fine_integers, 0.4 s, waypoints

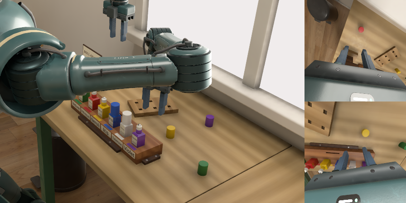R 435 -155 100, 0 0 -100, 31 -95 0, 44. L 566 229 166, 0 0 -100, 23 -97 0, 40. Base. Camera -242 -943 699, 57 67 -49, 79 -61 7
43510,-15522,9950,-30987,-4926,66,4351,56647,22869,16621,-31180,-3668,-43,4021,0,0,0

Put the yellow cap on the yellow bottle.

47648,-18621,6042,-26692,-16533,68,4351,56633,22878,16630,-31180,-3668,-41,4021,-17,5,0
